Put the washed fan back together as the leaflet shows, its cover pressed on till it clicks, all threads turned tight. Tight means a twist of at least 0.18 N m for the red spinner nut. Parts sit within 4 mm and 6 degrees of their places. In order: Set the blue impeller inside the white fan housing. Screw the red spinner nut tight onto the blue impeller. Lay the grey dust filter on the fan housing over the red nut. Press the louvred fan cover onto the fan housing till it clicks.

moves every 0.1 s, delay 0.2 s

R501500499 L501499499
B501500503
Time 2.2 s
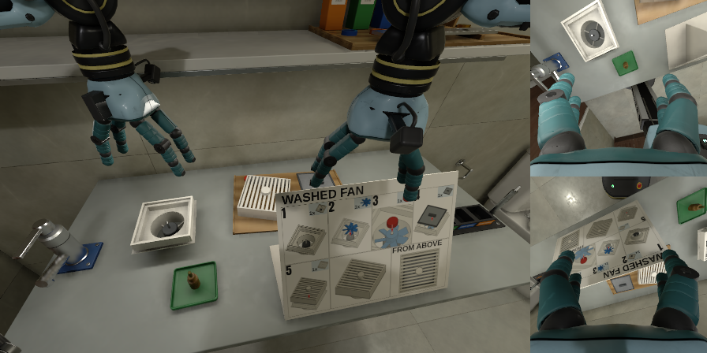C541 R538554307499600500402499521112t519434631i519566631m481566631r481434631e589502250 L452555320500600500598500480111t519566631i519434631m481434631r481566631e401509264 E512541

B502501511
L500500499 B504503521
R499499499 L499500499 B506505532
B508506543
B509508552
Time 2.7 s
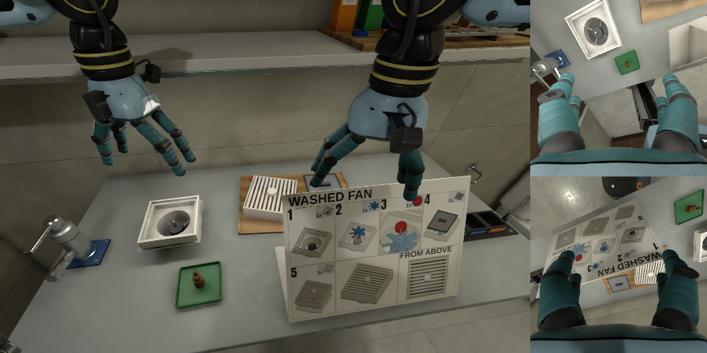C541 R538554307499600500402499521112t519434631i519566631m481566631r481434631e589502250 L452555320500600500598500480111t519566631i519434631m481434631r481566631e400509265 E512541

B510509559
B512510566
B513510572
B514511576
B514512579
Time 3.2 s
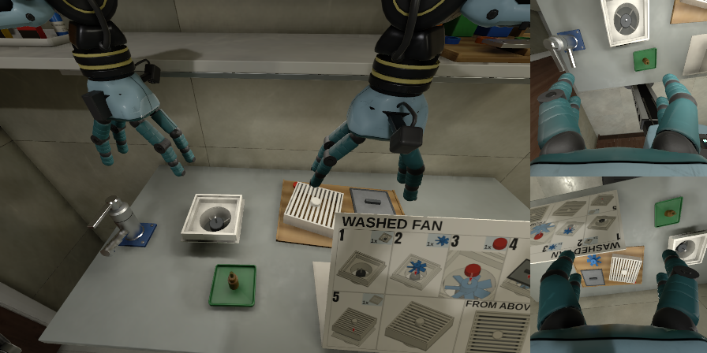C541 R538554307499600500402499521112t519434631i519566631m481566631r481434631e589502250 L452555320500600500598500480111t519566631i519434631m481434631r481566631e401509264 E512541

B514512580
B514512579
B514512577
B513511574
B512510569
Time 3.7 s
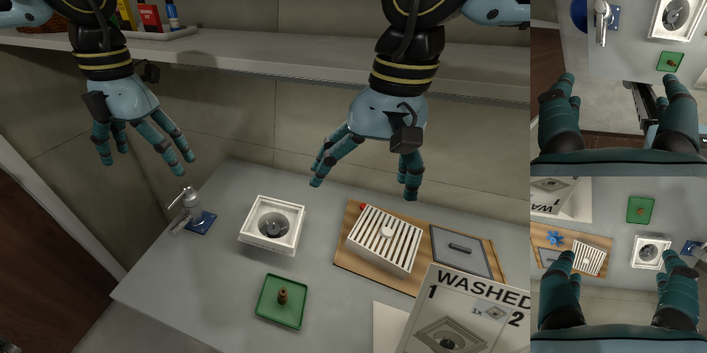C541 R538554307499600499402500521112t519434631i519566631m481566631r481434631e589502250 L452555320500600500598500480111t519566631i519434631m481434631r481566631e401509264 E512541

B511509562
B510508554
B508507545
B506505536
B505503526
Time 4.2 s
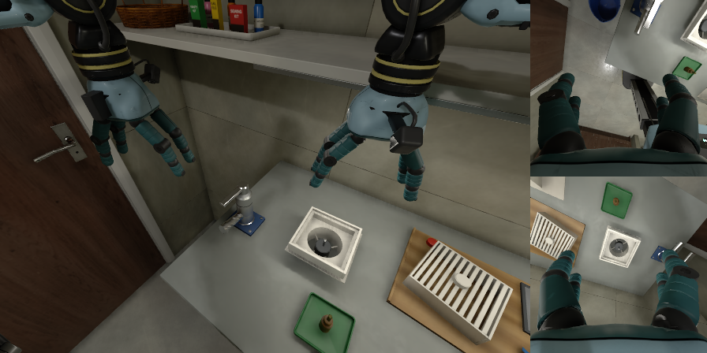C541 R538554307499600499402500521112t519434631i519566631m481566631r481434631e590502249 L452555320500600500598500480111t519566631i519434631m481434631r481566631e401509264 E512541

B503502515
hold
hold
hold
hold
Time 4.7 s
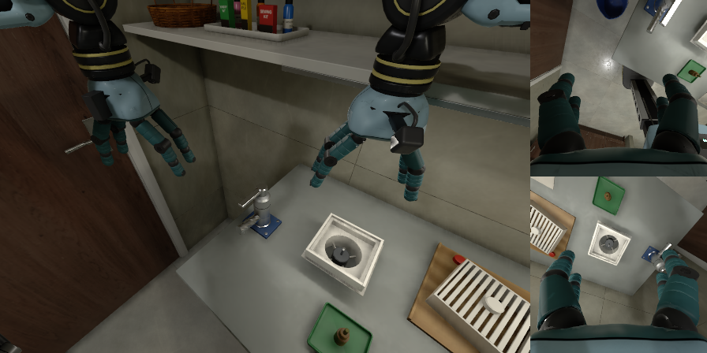C541 R538554307499600499402499521112t519434631i519566631m481566631r481434631e590502250 L452555320500600500598500480111t519566631i519434631m481434631r481566631e401509264 E512541

hold
hold
R501496499e500497501 L501496499e501496501
R501489498e500490501 L501489498e501489501
R501480498e500481501 L501480498e501481501
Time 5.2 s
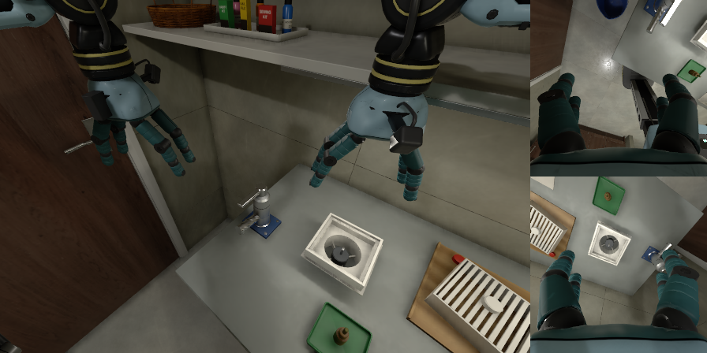C541 R538554307499600499402499521112t519434631i519566631m481566631r481434631e589502250 L452555320500600500598500480111t519566631i519434631m481434631r481566631e401509264 E512541

R500472498e499476500 L500472498e501475500
R500468498e498474500 L500468498e502473500
R500471499e499475501 L500471499e502474501
R501473499e499475501 L501473499e502474501
R501476499e500476501 L501475499e501475501
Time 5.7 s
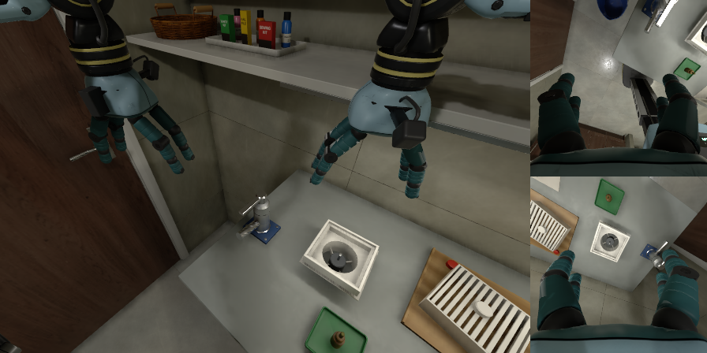C541 R538552307499600500402499521112t519434631i519566631m481566631r481434631e589502250 L452553320500600500598500480111t519566631i519434631m481434631r481566631e401508264 E512541

R501477499e500476501 L501476498e501475501
R501480498e501477501 L501480498e499477501
R501487498e501482502 L501487498e499482502
hold
hold
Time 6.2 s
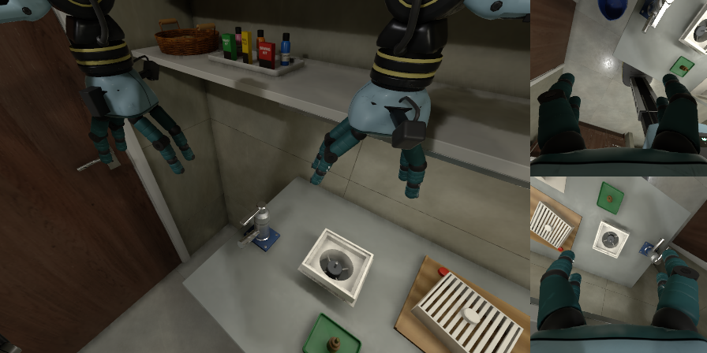C541 R538554307499600500402499521112t519434631i519566631m481566631r481434631e589502250 L452554320500600500598500480111t519566631i519434631m481434631r481566631e401509264 E512541

hold
hold
hold
hold
E489502
E465506
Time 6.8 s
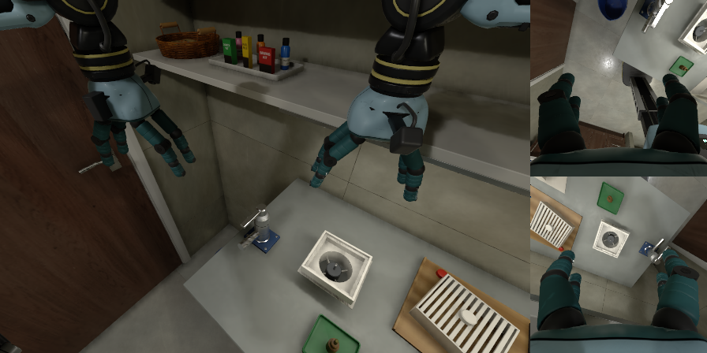C541 R538554307499600499402499521112t519434631i519566631m481566631r481434631e589502250 L452555320500600500598500480111t519566631i519434631m481434631r481566631e401509264 E512541

E432512
E400518
E375523
E363525
E364525
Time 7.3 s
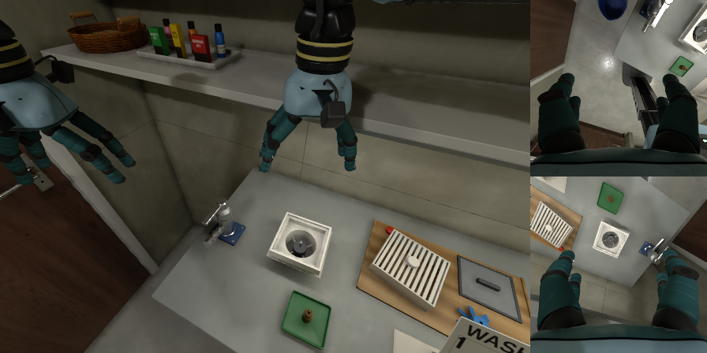C545 R506553315500600499401499484112t519434631i519566631m481566631r481434631e574500280 L421553296500600500599500516111t519566631i519434631m481434631r481566631e393507225 E491545

E379522
L501499499 E406517
E441511
hold
hold
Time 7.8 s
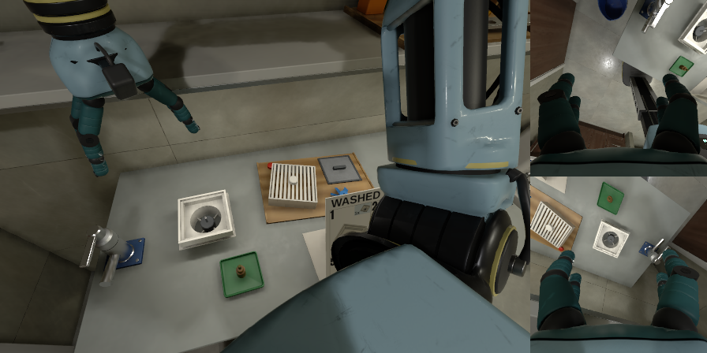C552 R453550302500600499429499430112t519434631i519566631m481566631r481434631e529498313 L395550237500600500571500571111t519566631i519434631m481434631r481566631e414504163 E455551

hold
hold
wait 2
R515510502500492500500t500504500i500496500m500496500r500504500
R528521506500484500500t500512500i500488500m500488500r500512500
R541533509500478500500t500512500
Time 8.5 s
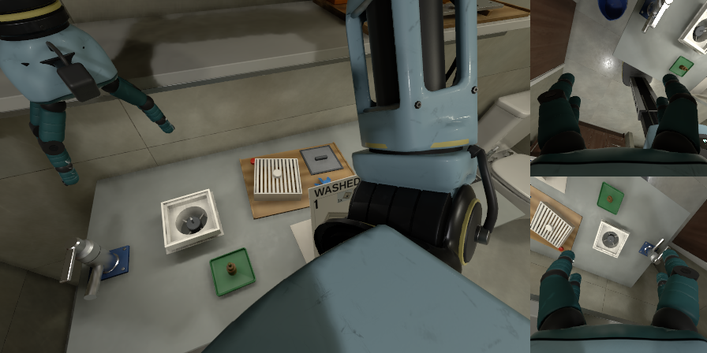C552 R452550301500600499431499428112t519434631i519566631m481566631r481434631e528498315 L395550235500600500569500572111t519566631i519434631m481434631r481566631e415504161 E454552

R546539512500477500500t500511500i500489500m500489500r500511500
R547545513500477500500t500511500i500489500m500489500r500510500
R545548513500477499500t500511500i500489500m500489500r500511500
R542549514500477499500t500511500i500490500m500490500r500511500
R540550514500477499500t500511500i500490500m500490500r500510500e534540522
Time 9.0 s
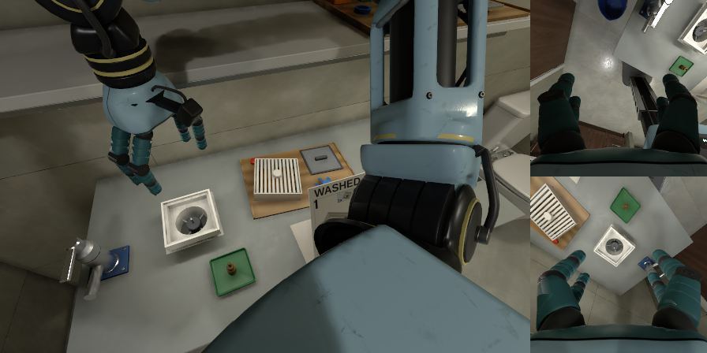C552 R469566305499600500458499409080t519453632i519549632m481549632r481450632e545507325 L395550235500600500569500572111t519566631i519434631m481434631r481566631e415504161 E454552

R539551515500477499500t500510500i500489500m500489500r500511500e533545520
R538552516500477499500t500505500i500491500m500491500r500509500e532552517
R537552517500477499500t500503499i500496499m500496499r500504499e535555512
R536552518500477499500t500503499i500497499m500497499r500503499e537558506
R536551520501477500500t500508498i500490498m500490498r500510498e540555497
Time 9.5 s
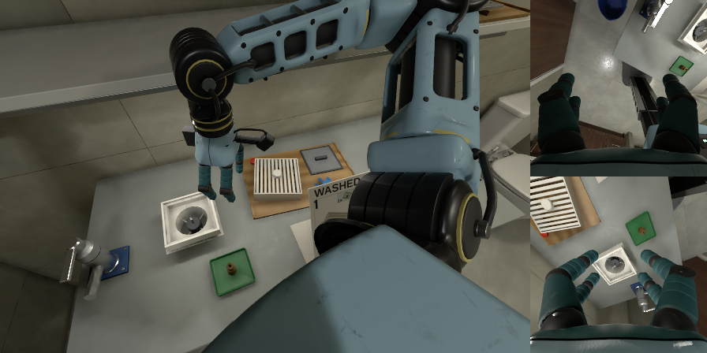C552 R488592313500600499497499400051t519467631i519534631m481534631r481466631e561528334 L395550235500600500569500572111t519566631i519434631m481434631r481566631e415504161 E454552

R537551522501477499500t500503500i500495500m500495500r500505500e540550490
R538549523501477499500t500498501i500501501m500501501r500499501
R539547525501477499500i500504501m500504501r500496501
R540542527501477500500
R541537529501477500500
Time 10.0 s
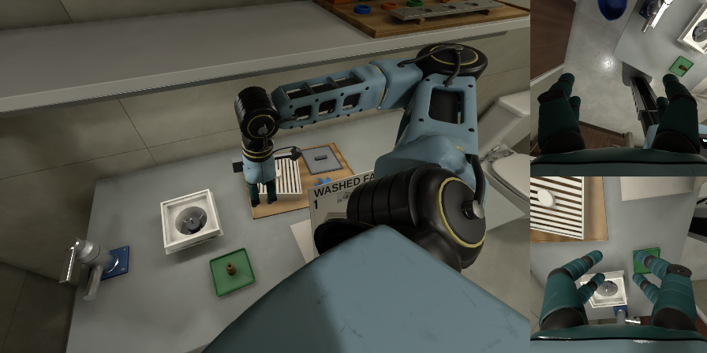C552 R502613322500600498529498404044t519470631i519530631m481530631r481470631e579550329 L395550235500600500569500572111t519566631i519434631m481434631r481566631e415504161 E454552

R538529526502477499500e528511475
R532521522502479499500
R520511514501485499500
hold
hold
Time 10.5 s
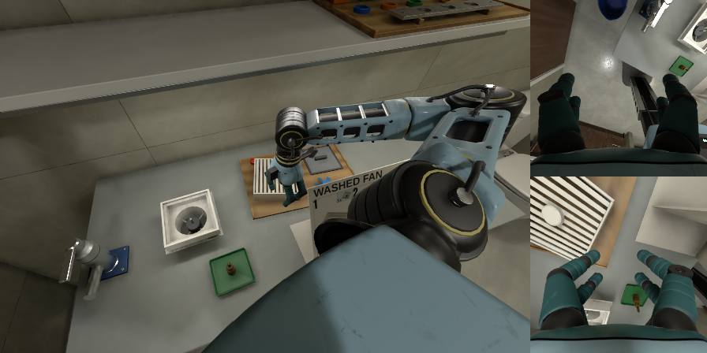C552 R518627334500600499560499420048t519468631i519532631m481532631r481468631e591556318 L394550235500600500569500572111t519566631i519434631m481434631r481566631e414504161 E454552

hold
hold
hold
hold
R501499499
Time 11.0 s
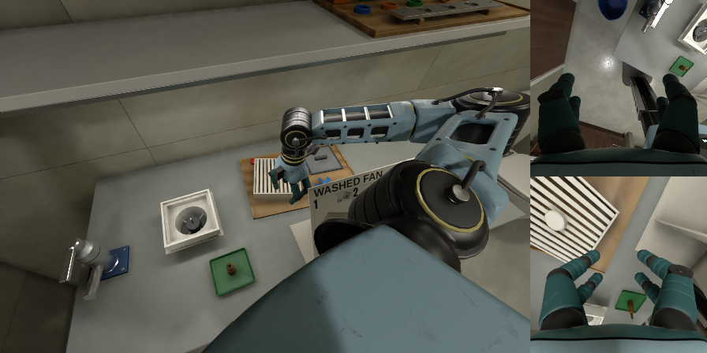C552 R519627335501600499563499422048t519468631i519532631m481532631r481468631e591555318 L395550235500600500569500572111t519566631i519434631m481434631r481566631e415504161 E454552

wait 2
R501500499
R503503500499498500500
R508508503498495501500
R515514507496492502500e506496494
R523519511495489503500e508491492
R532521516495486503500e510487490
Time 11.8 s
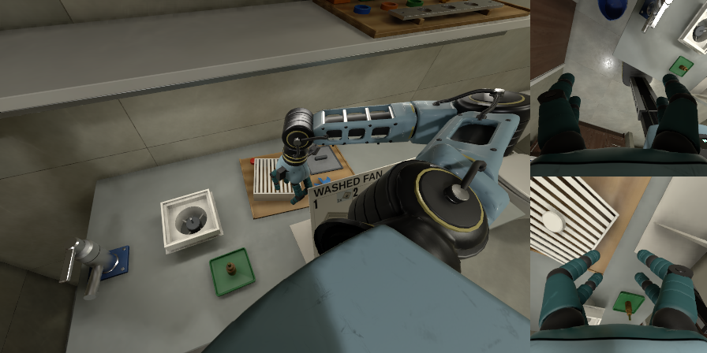C552 R522630336500600497567498426048t519468631i519532631m481532631r481468631e593555317 L395550235500600500569500572111t519566631i519434631m481434631r481566631e415504161 E454552

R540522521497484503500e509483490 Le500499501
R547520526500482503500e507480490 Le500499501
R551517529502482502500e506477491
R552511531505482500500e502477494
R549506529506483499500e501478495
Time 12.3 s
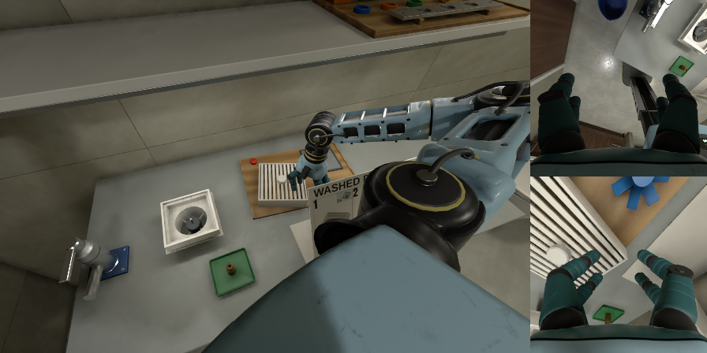C552 R542641347497600492585499447048t519468631i519532631m481532631r481468631e596548312 L394550235500600500569500572111t519566631i519434631m481434631r481566631e415504161 E454552

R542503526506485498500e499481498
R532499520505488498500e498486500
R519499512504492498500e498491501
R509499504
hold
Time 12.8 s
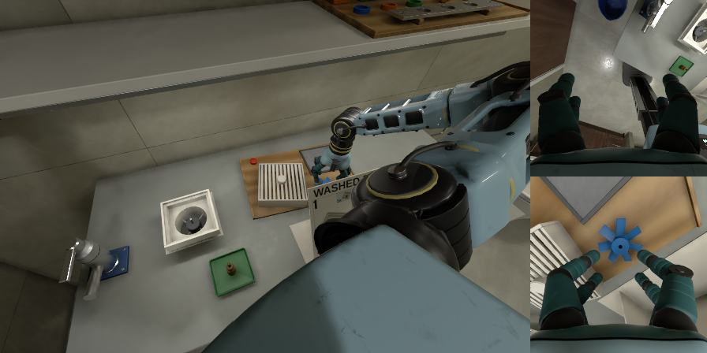C552 R556642357499600499593500463048t519468631i519532631m481532631r481468631e596540311 L394550235500600500569500572111t519566631i519434631m481434631r481566631e414504161 E454552

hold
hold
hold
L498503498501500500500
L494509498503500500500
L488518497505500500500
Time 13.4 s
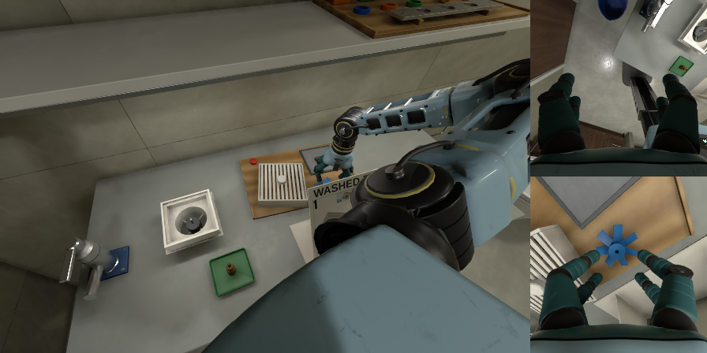C552 R557642357500600500593500464048t519468631i519532631m481532631r481468631e596540311 L394551235500600500569500572111t519566631i519434631m481434631r481566631e414504161 E454552

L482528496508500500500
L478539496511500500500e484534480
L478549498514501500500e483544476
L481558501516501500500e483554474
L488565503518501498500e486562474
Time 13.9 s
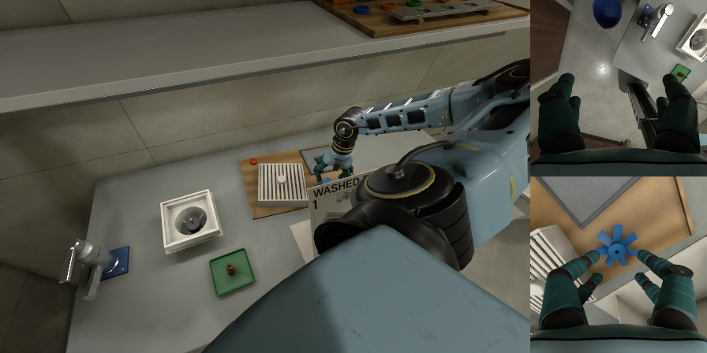C552 R557641357500600500593500464048t519468631i519532631m481532631r481468631e596540311 L386567235501599515569488571111t519566631i519434631m481434631r481566631e409515154 E454552

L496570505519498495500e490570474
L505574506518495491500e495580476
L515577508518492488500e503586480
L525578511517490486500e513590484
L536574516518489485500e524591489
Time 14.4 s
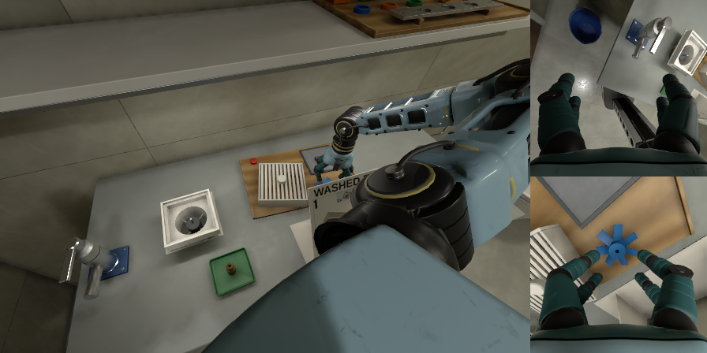C552 R557641357500600500593500464048t519468631i519532631m481532631r481468631e596540311 L385596238509592539564465568111t519566631i519434631m481434631r481566631e405547144 E454552

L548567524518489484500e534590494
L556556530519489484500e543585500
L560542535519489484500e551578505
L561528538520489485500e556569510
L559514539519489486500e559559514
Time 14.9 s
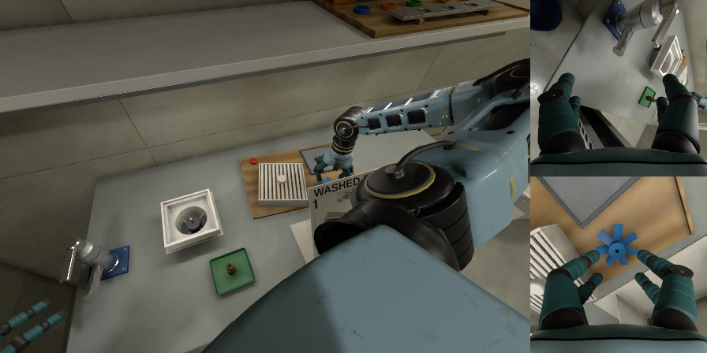C552 R557641358500600500593500464048t519468631i519532631m481532631r481468631e596540311 L405624249521573565540433563111t519566631i519434631m481434631r481566631e420585142 E454552

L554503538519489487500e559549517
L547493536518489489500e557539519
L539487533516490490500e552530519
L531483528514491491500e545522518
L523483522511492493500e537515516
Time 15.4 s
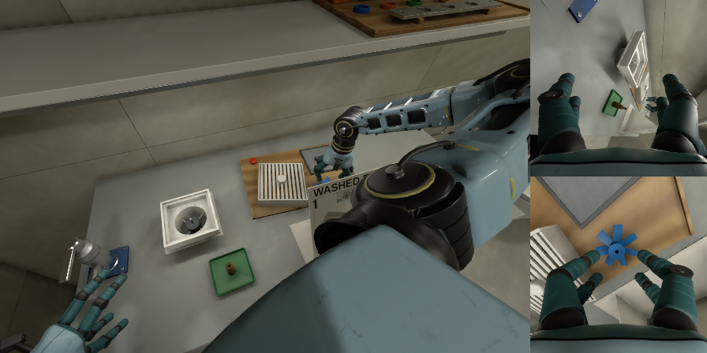C552 R557641358500600500593500464048t519468631i519532631m481532631r481468631e596540311 L429624268519546586515411544111t519566631i519434631m481434631r481566631e444606149 E454552

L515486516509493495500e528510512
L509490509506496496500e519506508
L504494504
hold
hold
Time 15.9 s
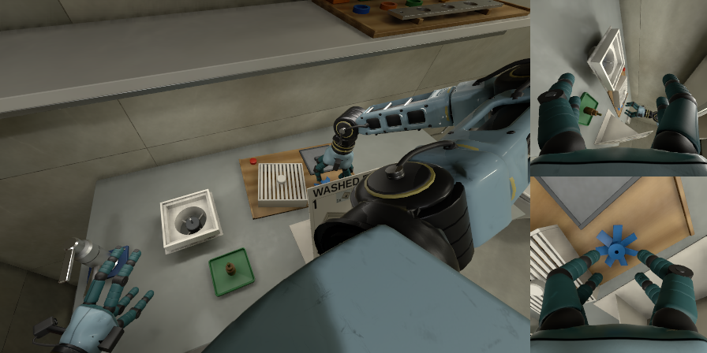C552 R557641357500600500593500464048t519468631i519532631m481532631r481468631e595540311 L435619274515536592506407535111t519566631i519434631m481434631r481566631e456611154 E454552

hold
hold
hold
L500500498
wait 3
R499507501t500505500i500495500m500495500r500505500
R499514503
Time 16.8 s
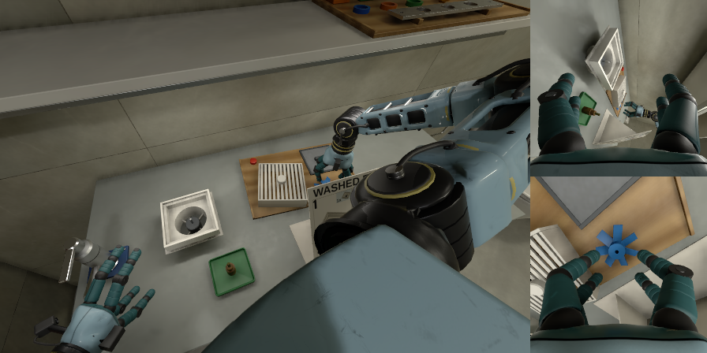C552 R557641357500600500593500464048t519468631i519532631m481532631r481468631e596540311 L435619274516536592506407535111t519566631i519434631m481434631r481566631e456611154 E454552

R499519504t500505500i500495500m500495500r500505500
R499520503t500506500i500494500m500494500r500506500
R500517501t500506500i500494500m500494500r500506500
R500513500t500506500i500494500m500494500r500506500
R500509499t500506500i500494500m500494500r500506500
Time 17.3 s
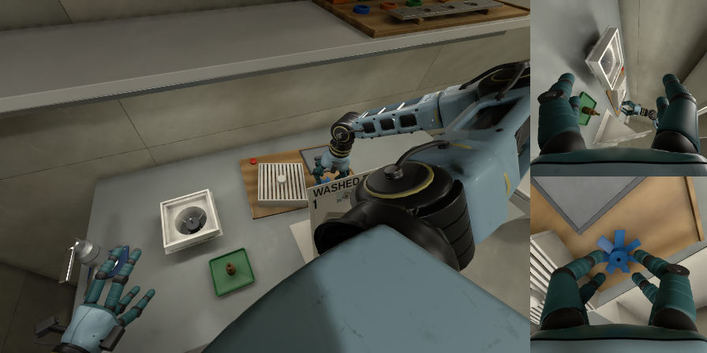C552 R557649359500600499593500464032t519477631i519525631m481525631r481475631e593543315 L435619274516536592506407535111t519566631i519434631m481434631r481566631e456611154 E454552

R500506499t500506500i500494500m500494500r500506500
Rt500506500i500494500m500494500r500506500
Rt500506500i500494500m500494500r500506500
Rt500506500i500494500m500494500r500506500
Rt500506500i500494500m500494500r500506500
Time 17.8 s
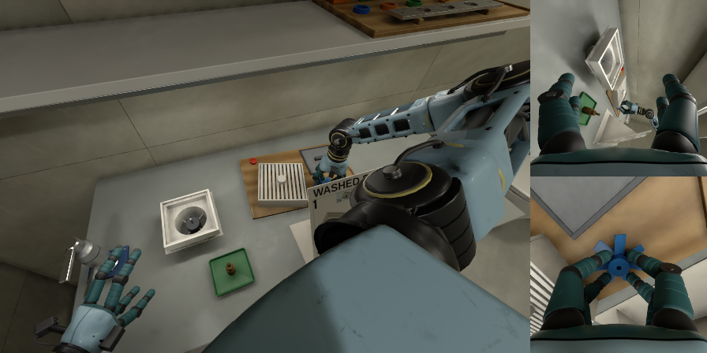C552 R557652359500600500593500464016t519485631i519517631m481517631r481483631e592545316 L435619274516536592506407535111t519566631i519434631m481434631r481566631e456611154 E454552

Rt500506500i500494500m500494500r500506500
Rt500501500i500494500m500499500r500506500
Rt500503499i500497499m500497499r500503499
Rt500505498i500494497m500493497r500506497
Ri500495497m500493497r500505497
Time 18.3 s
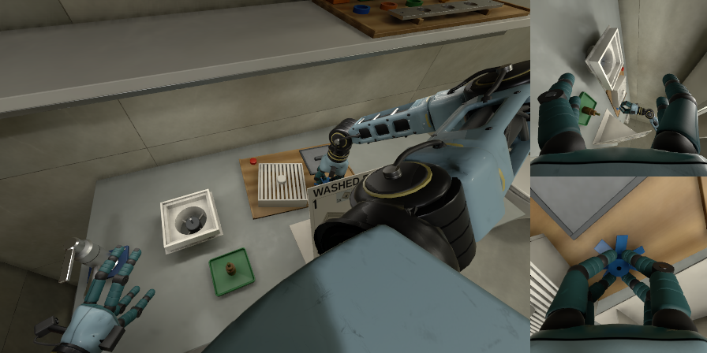C552 R557652359500600500593500464004t519490632i519511632m481513632r481489632e592545316 L435619274516536592506407535111t519566631i519434631m481434631r481566631e456611154 E454552

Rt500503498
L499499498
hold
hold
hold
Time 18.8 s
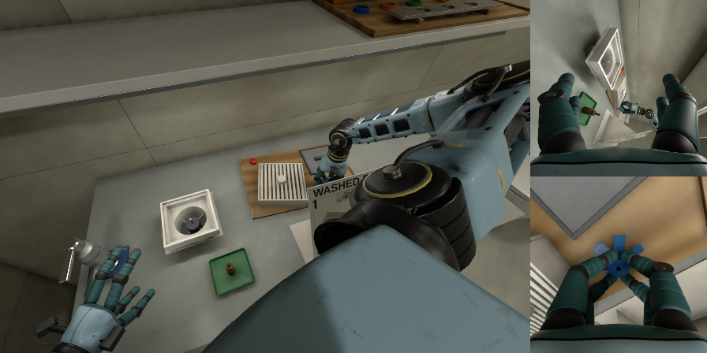C552 R557652359500600500593500464001t519492630i519509631m481511631r481490631e592545316 L435619274516536592506407535111t519566631i519434631m481434631r481566631e456611154 E454552

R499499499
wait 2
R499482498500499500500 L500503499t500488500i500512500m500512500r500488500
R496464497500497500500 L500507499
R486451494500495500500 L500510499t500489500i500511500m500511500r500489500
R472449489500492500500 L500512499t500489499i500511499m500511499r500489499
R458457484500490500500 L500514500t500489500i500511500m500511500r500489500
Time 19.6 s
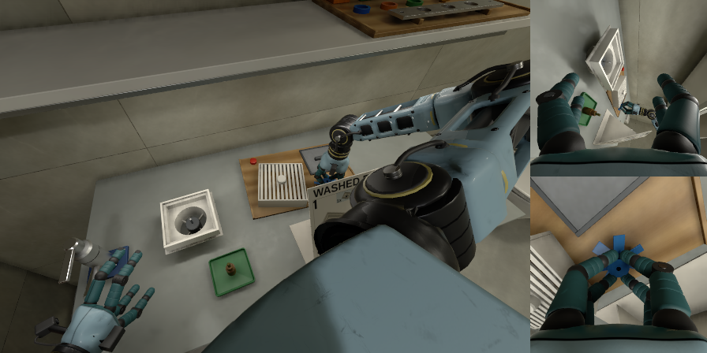C552 R556644359500600500594500466001t519492630i519509631m481510631r481490631e594541312 L435620274516536592506407535095t519555631i519444631m481444631r481556631e456611154 E454552

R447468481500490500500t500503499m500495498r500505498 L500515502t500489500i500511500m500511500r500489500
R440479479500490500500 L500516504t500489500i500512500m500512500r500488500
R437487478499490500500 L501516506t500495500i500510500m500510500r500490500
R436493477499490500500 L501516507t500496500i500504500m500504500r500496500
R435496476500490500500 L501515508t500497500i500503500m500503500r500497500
